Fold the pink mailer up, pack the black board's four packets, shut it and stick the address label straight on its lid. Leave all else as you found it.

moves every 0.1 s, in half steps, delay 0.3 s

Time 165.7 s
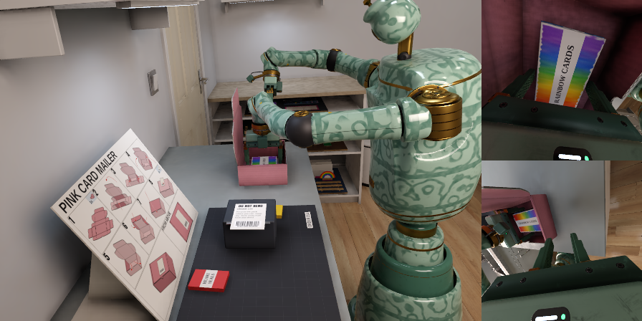C522 R522595618488588454507547588034e595556667 L510628557500600500600500493100e535572490

L499418424500476500497
L498450391501464499500
L496482370500456497496
L494496360499450499500
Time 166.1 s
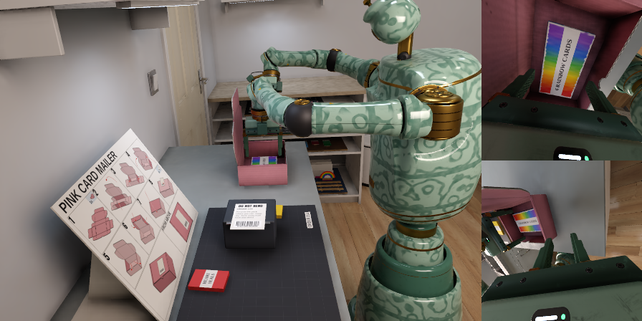C522 R522596618488588454507547588034e595556667 L510611552499600500600501499097e533559481

L494498360499444499495
L494500363500432497500
L492500371500418497496
L490500384499410499500
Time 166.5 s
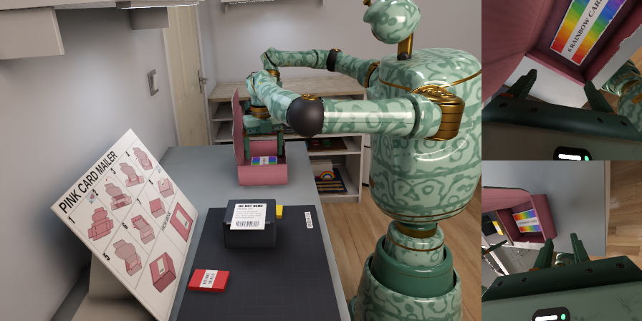C522 R522596618488588454507547588034e595556667 L510606524499600501594501533088e536554453

L490498393499408499495
L491498404500416497500
L491500418500428497497
L495500453500458500500
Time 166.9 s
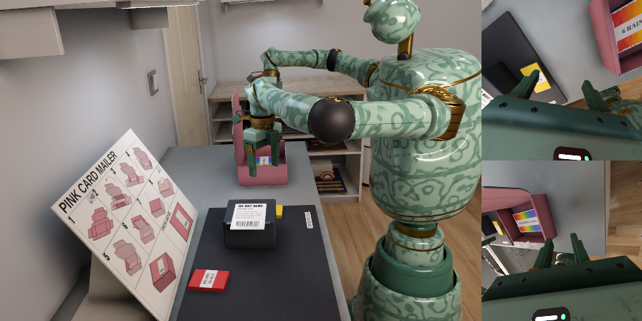C522 R522595617488588454507547588034e595556667 L508606497499600500557500582079e545550432

L498498484499486501500
L501498499
hold
hold
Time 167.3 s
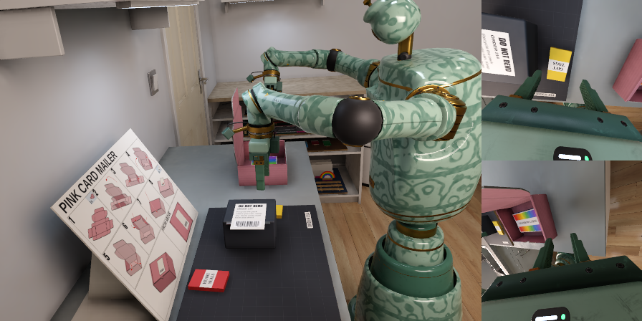C522 R522595617488588454507547588034e595556667 L507606483500600501517499599076e551549425

hold
L491530497
L482560493500500500494
L486576494
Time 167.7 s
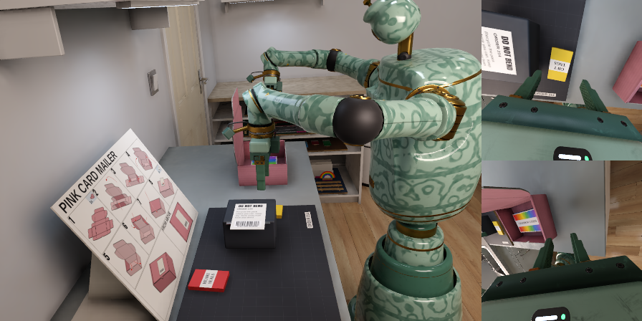C522 R522595617488588454507547588034e595556667 L507606483500600500517500599076e551549425

L496576499
L500562500
L500542500
L500522500
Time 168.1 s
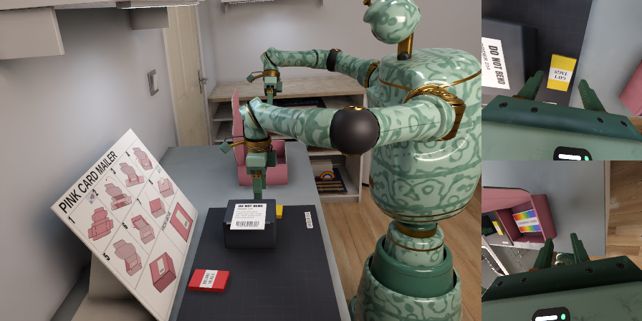C522 R521596617488588454507547588034e595556667 L505620482500600500517500599070e549557426

L501506501500500500481
hold
hold
hold
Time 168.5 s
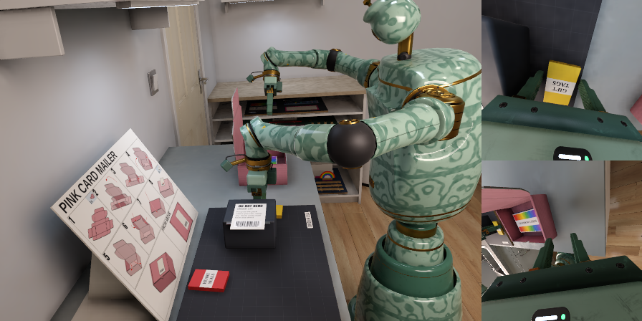C522 R522595617488588454507547588034e595556667 L504628482500600500517500599067e548561426

L501492499500500500495
L501464499
L503430503
L506404520500498500500
